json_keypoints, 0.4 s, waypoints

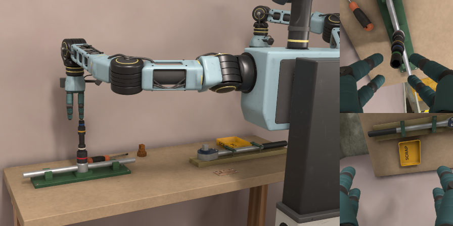R 539 -182 366, 0 0 -100, 0 100 0, 112, tips 19 -66 131, 19 66 131, -19 66 131, -19 -66 131. L 418 606 232, 4 -1 -100, -98 18 -4, 36, tips 19 26 131, 19 -26 131, -19 -26 131, -19 26 131. Base. Camera -997 817 568, 91 -36 -23, -36 -93 3
{"right": {"points": [539.2, -182.1, 485.9, 538.9, -248.1, 365.9, 538.9, -116.4, 365.8], "thumb": [18.6, -65.9, 131.1], "index": [18.6, 65.7, 131.2], "middle": [-18.6, 65.7, 131.2], "ring": [-18.6, -65.7, 131.2]}, "left": {"points": [413.1, 607.2, 352.0, 390.2, 611.4, 231.0, 445.4, 601.5, 233.2], "thumb": [18.9, 26.1, 130.9], "index": [18.6, -26.2, 130.9], "middle": [-18.6, -25.8, 130.8], "ring": [-18.6, 25.6, 131.0]}, "base": [0.0, 0.0, 0.000]}

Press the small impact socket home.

{"right": {"points": [539.3, -182.1, 485.8, 539.0, -248.0, 365.8, 539.0, -116.3, 365.7]}, "left": {"points": [416.1, 596.2, 303.8, 388.6, 601.4, 183.8, 443.9, 591.4, 183.9], "thumb": [18.9, 26.7, 130.9], "middle": [-18.6, -26.0, 130.8], "ring": [-18.6, 25.5, 130.9]}, "base": [0.0, -0.1, 0.000]}
